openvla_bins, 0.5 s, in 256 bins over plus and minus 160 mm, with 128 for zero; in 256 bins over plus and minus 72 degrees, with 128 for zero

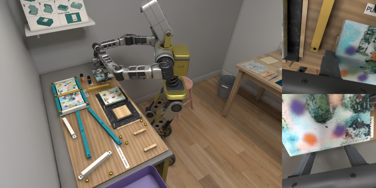R -365 -225 1647, 0 77 64, -88 30 -36, 66. L -286 -127 1527, 1 78 63, -47 -55 69, 0. Base. Camera 944, -1 -77 -63

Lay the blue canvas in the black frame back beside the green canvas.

128 111 113 128 128 128 153 128 111 114 128 128 128 0 128 128 128
